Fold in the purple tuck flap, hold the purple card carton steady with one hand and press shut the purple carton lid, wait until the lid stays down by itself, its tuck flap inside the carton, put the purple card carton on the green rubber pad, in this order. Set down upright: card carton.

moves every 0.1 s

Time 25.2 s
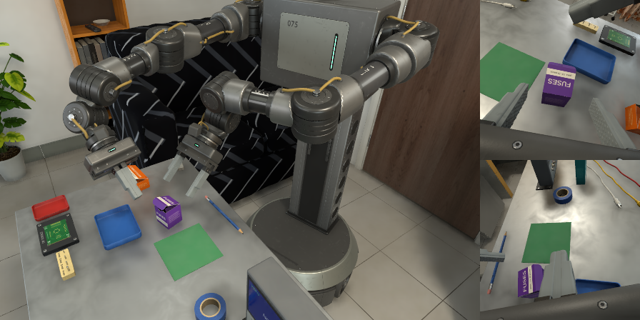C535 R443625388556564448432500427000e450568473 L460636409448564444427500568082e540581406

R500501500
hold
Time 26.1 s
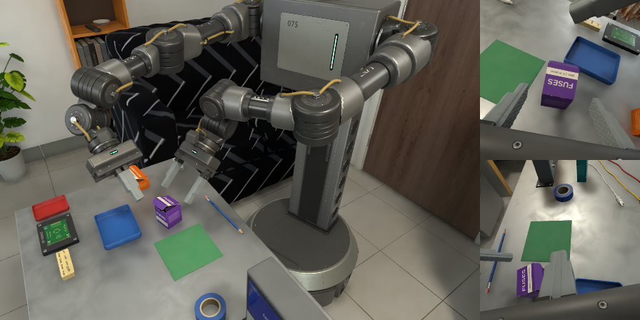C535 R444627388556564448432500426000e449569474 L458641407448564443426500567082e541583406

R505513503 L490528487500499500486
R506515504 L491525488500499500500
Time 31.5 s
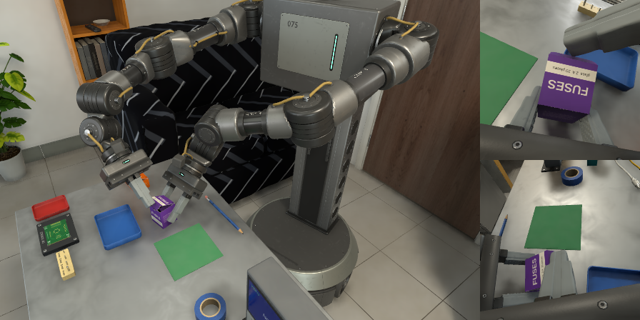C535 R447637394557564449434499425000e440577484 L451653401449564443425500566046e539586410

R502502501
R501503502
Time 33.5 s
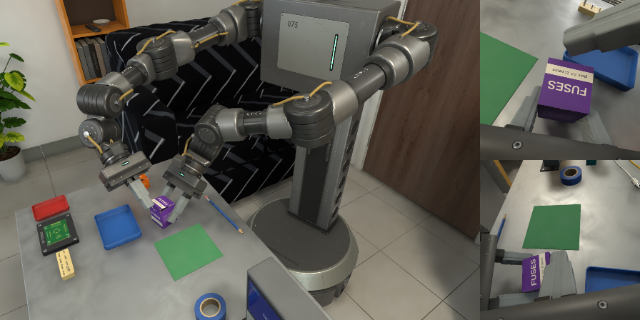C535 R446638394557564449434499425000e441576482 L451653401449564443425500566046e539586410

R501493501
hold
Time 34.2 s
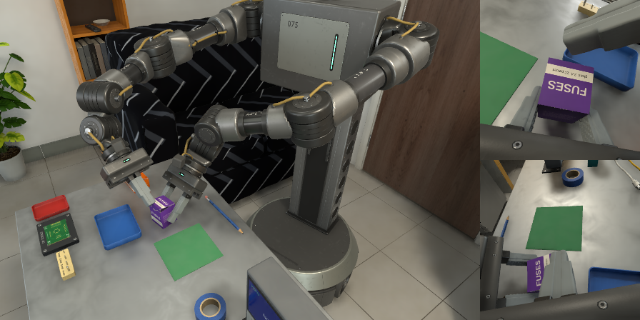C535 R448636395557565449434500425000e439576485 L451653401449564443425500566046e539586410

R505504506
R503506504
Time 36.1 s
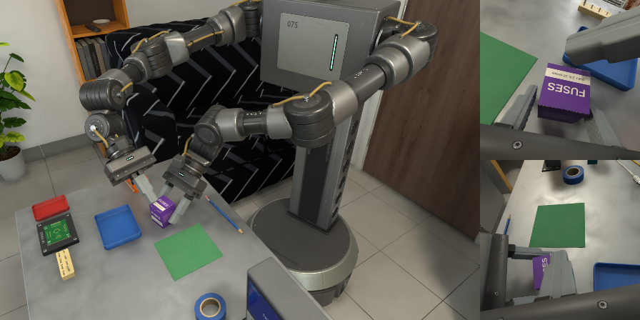C535 R448636397555565447431500428000e434579492 L450653401449565443425500566060e539586410

R487472512500512500500
R484471515500515500500
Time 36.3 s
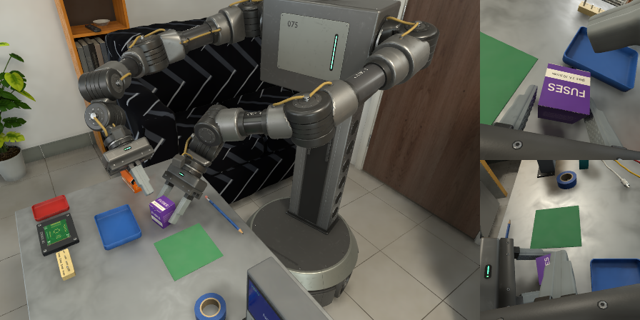C535 R445630399551565443425500433000e430579498 L450653401449565443425500566060e539586410

R482474516500517500500 L499501499
R481477516499517500500e485508536 L497501498
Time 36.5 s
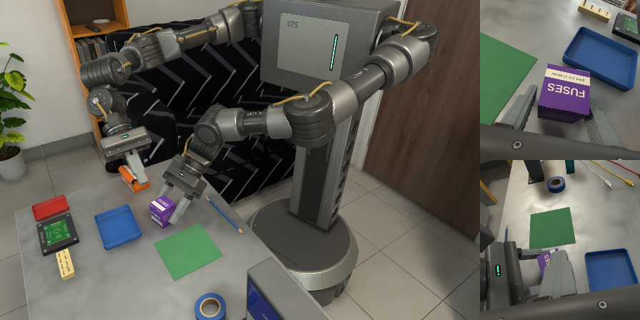C535 R442625403544565438418500442000e426579506 L450653401449565443425500566060e539586410

R484482515500515499500 L497502497
R486486512500513499500 L497502497
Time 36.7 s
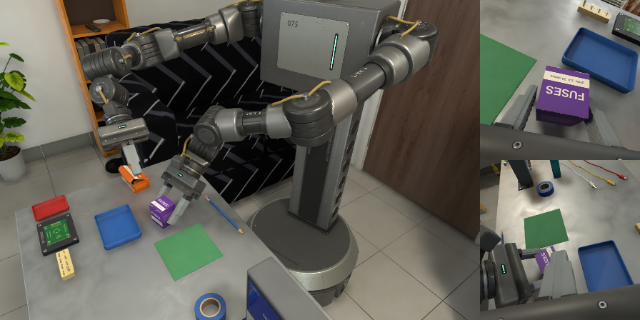C535 R438621406537565433412500452000e423581513 L449653401449564443425500566060e538586410

R490491509500509500500 L499502497
R494494506500506500500
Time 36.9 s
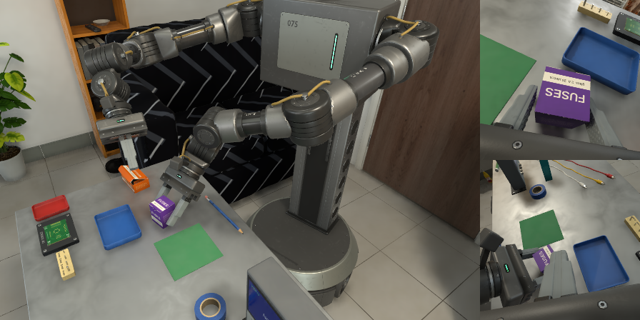C535 R436619408532565431409500458000e422581516 L449654400449565443425500566060e538586410

R497496503500503500500
hold
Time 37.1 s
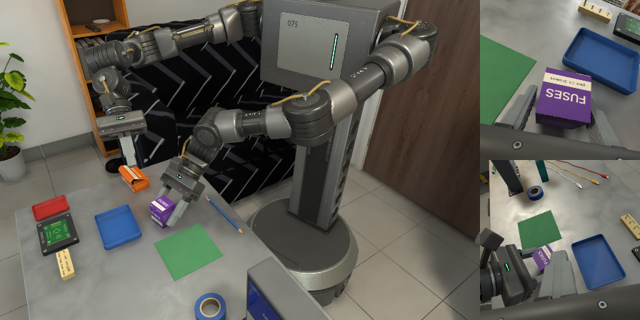C535 R435618408531565430408500460000e422581518 L449654400449565443425500566060e538586410

R500500500
hold
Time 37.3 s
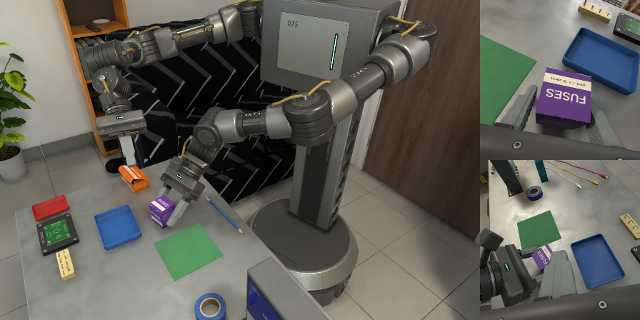C535 R435618408530565430408500461000e422581518 L449654400449565443425500566060e538586410

hold
hold
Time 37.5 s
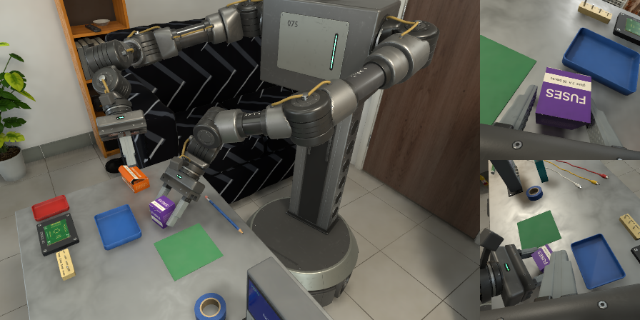C535 R435618408530565430408500461000e422581518 L449654400449565443425500566060e538586410

hold
hold
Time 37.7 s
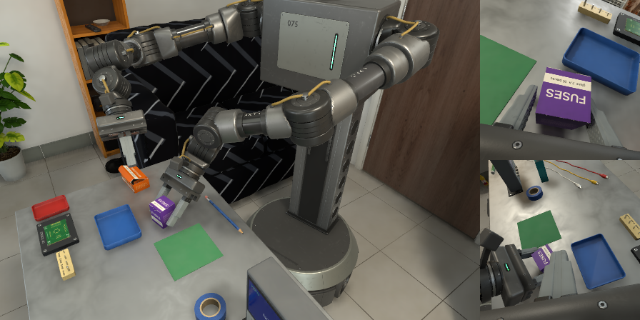C535 R435618408530565430408500461000e422581518 L449654400449565443425500566060e538586410

hold
hold
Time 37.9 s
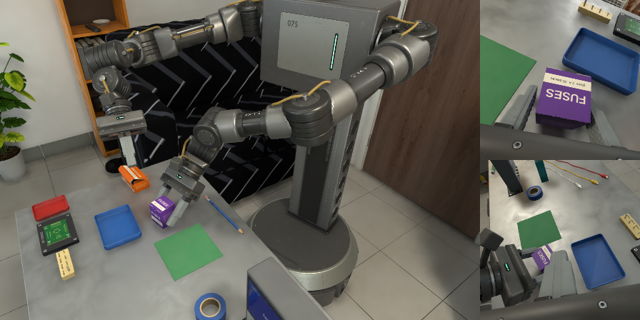C535 R435618408530565430408500461000e422581518 L449654400449565443425500566060e538586410

hold
hold
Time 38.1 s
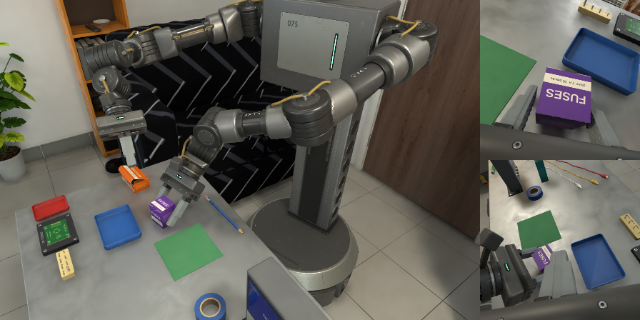C535 R435618408530565430408500461000e422581518 L449654400449565443425500566060e538586410

hold
hold
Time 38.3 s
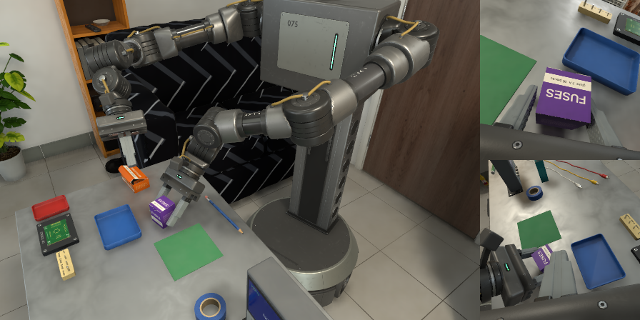C535 R435618408530565430408500461000e422581518 L449654400449565443425500566060e538586410

hold
hold
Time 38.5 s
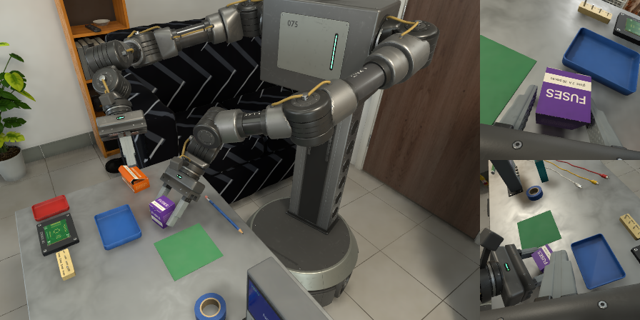C535 R435618408530565430408500461000e422581518 L449654400449565443425500566060e538586410

hold
L500500500500500500497
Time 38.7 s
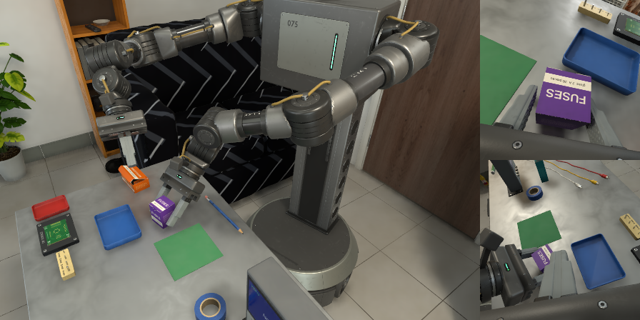C535 R435618408530565430408500461000e422581518 L449654400449565443425500566060e538586410

hold
L500500500500500500497
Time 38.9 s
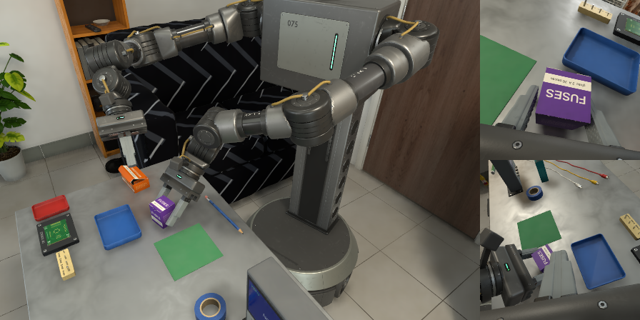C535 R435618408530565430408500461000e422581518 L449654400449565443425500566057e538586410

hold
L500499500500500500497
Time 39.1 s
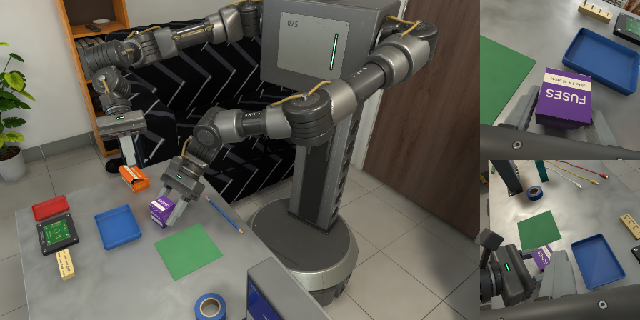C535 R435618408530565430408500461000e422581518 L449654400449565443425500566054e538586410

hold
L500499500500500500497
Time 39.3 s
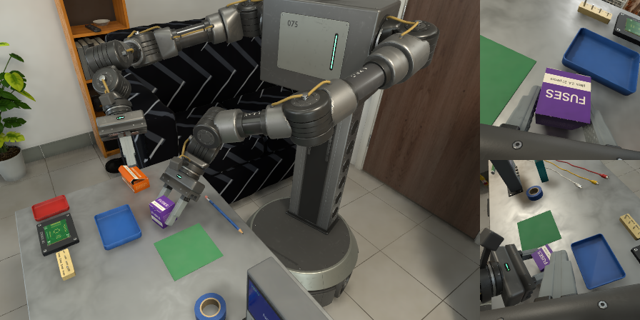C535 R435618408530565430408500461000e422581518 L449654400449565443425500566051e538586410

hold
L500500500500500500497
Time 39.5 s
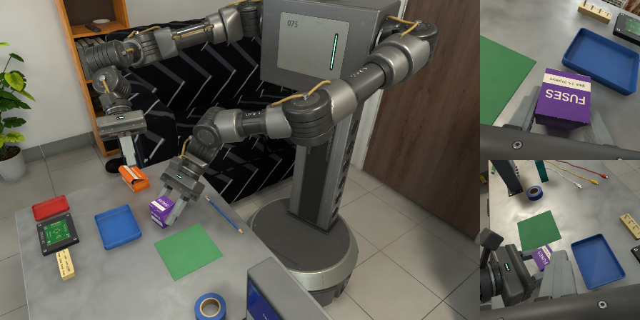C535 R435618408530565430408500461000e422581518 L449654400449565443425500566048e538586410

hold
L501500500500500500497
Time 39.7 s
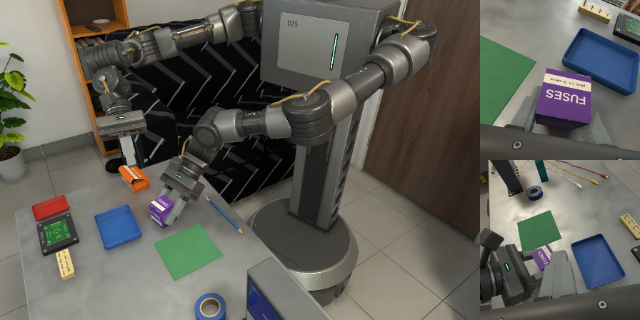C535 R435618408530565430408500461000e422581518 L449654400449565443425500566046e538586410

hold
L501498500
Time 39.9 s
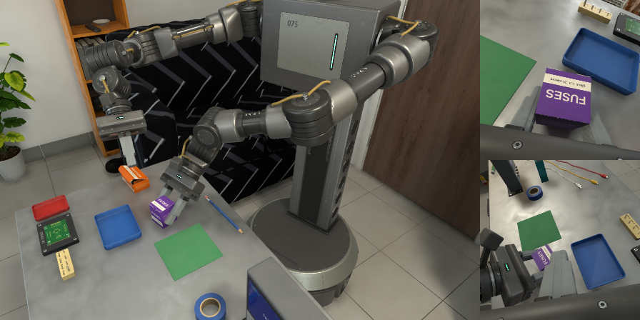C535 R435618408530565430408500461000e422581518 L449654400449565443425500566046e538586410

L500494500
L501488499
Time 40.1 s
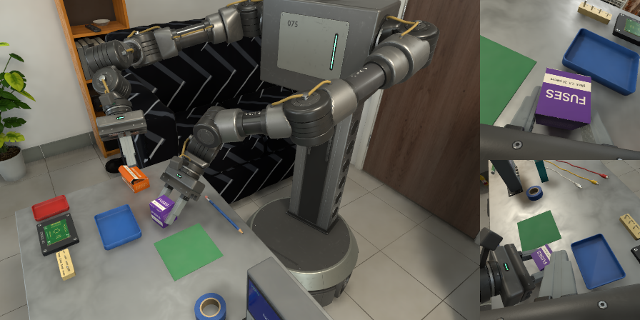C535 R435618408530565430408500461000e422581518 L449653400449565443425500566046e538585410

L502481497
L506476491500501500500
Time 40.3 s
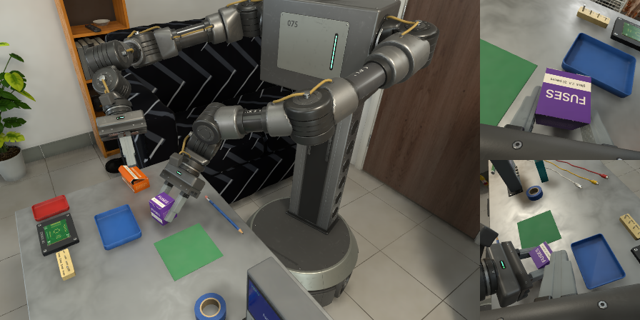C535 R435618408530565430408500461000e422581518 L450650399449565443425500566046e539584409

L511474485500502500500
L518478476500503500500
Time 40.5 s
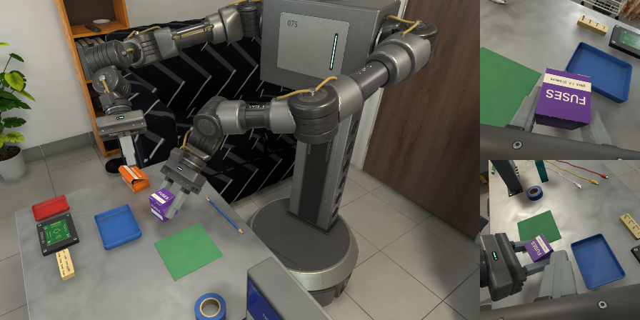C535 R435618409530565430408500461000e422581518 L451645397449564443426500567046e541581405

L523483468500505500500
L527493463500507500500
